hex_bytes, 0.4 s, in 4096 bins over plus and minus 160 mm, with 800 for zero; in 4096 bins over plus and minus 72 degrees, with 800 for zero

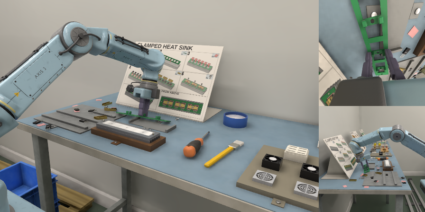R -50 320 993, -13 95 -27, -39 -30 -87, 28. Base. Camera 335, 0 28 96, 100 -2 0

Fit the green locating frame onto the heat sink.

80781A788800800800B11800800800
